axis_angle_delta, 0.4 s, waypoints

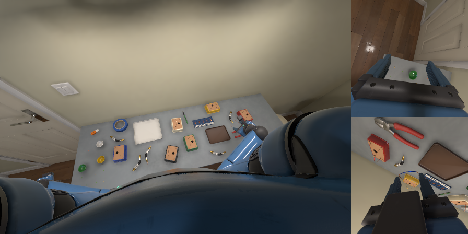R 373 -507 149, 56 -14 -82, -47 76 -45, 50. L 230 629 174, 19 54 -82, 95 9 29, 94. Base. Head -11 60. Camera 96 -12 910, 49 -10 -87, -19 -98 0

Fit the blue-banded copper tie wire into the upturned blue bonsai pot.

right position: 9.8 5.0 0.9; rotation: -0.62 0.21 0.76 26.5; gripper: 5.0
left position: 0.0 0.0 0.0
base: 0.0 0.0 0.0
head: 0.0 -0.1
